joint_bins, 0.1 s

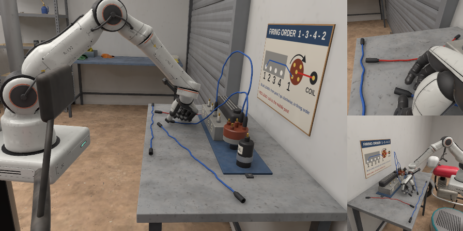R joints -32 43 93 -97 -55 122, 477 495 16, -47 23 -85, 44 90 0, 15, tips 24 41 154, 24 92 157, 9 62 105, -14 57 94, -30 55 84. Torso joints 521. Base. Camera 582 -747 474, -7 94 -33, 99 9 4

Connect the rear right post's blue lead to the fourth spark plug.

128 129 128 129 128 127 28 128 128 128 128 128 128 128 128 128 128 128 128 128 128 128 128 128 128 128
